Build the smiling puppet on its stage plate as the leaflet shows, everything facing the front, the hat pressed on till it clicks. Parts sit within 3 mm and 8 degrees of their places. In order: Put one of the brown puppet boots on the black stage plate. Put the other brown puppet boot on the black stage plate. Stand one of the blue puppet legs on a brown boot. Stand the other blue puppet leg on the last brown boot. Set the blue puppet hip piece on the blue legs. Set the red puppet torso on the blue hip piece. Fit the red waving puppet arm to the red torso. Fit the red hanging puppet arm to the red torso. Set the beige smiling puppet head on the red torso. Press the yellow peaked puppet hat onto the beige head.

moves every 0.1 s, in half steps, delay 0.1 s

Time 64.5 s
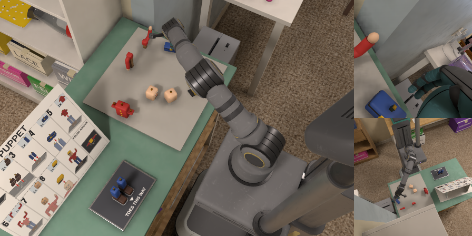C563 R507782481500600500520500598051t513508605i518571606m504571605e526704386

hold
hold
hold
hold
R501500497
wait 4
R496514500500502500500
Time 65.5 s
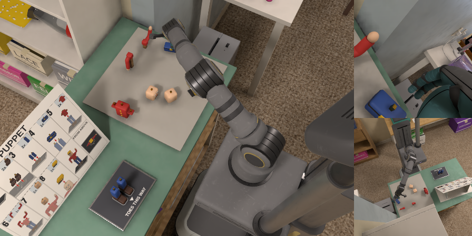C563 R507782481500600500520500598051t513508605i518571606m504571605e526704386

R491530501
R488544503
R486546504
R488540503
R491532501
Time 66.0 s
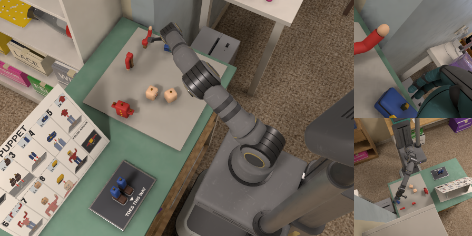C563 R505789481500600500521500598051t513508605i518571606m504571605e524709387

R496520500
hold
hold
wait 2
Rt500506500i499495500m500494500
Rt500512500i499489500m500489500
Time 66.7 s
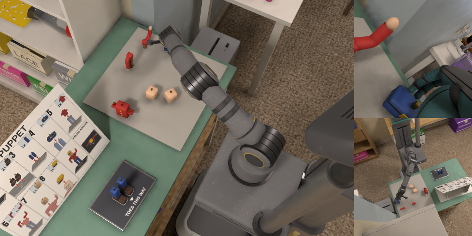C563 R505792481500600500521500598051t513508605i518571606m504571605e523710388

Rt500512500i500489500m500488500
Rt500504500i500497500m500499500
Rt501518496i500489497m500494498
Rt500503500i500497500m500497500
Rt501510498i500491498m500495499
